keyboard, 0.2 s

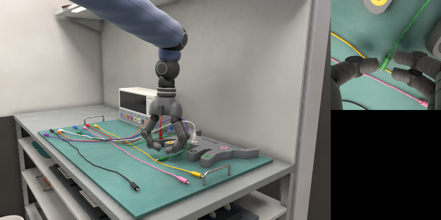R -3 298 829, -4 100 -7, 93 1 -38, 20, tips 0 -22 159, 15 20 160, -15 20 160. Base. Camera 1230, 0 19 98, 100 0 0

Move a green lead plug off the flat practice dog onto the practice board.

> d1 f12 s2 e3
